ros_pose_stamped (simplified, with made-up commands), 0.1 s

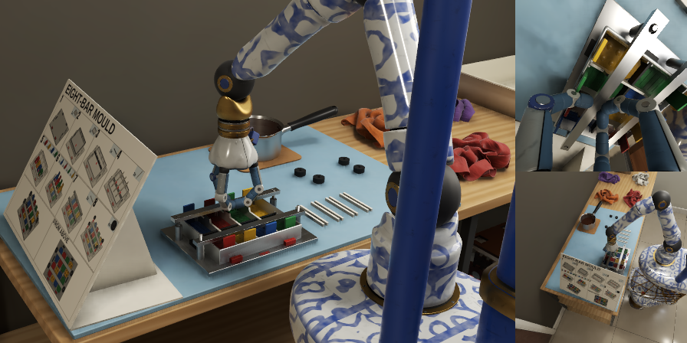R 434 99 61, -6 3 -100, -100 -2 6, 10, tips 0 -21 132, 4 7 132, -8 7 131. Base. Camera -595 789 701, 74 -53 -41, -57 -82 4
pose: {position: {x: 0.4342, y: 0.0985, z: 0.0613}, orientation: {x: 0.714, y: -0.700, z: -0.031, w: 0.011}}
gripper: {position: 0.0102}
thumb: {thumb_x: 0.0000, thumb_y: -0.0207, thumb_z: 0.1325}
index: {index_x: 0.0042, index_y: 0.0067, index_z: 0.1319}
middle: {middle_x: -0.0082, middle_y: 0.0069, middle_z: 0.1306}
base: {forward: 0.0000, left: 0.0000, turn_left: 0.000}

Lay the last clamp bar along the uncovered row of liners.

pose: {position: {x: 0.4340, y: 0.0985, z: 0.0606}, orientation: {x: 0.714, y: -0.700, z: -0.033, w: 0.012}}
gripper: {position: 0.0000}
thumb: {thumb_x: 0.0000, thumb_y: -0.0092, thumb_z: 0.1259}
index: {index_x: -0.0040, index_y: -0.0044, index_z: 0.1227}
middle: {middle_x: 0.0006, middle_y: -0.0002, middle_z: 0.1225}
base: {forward: 0.0001, left: -0.0001, turn_left: 0.000}
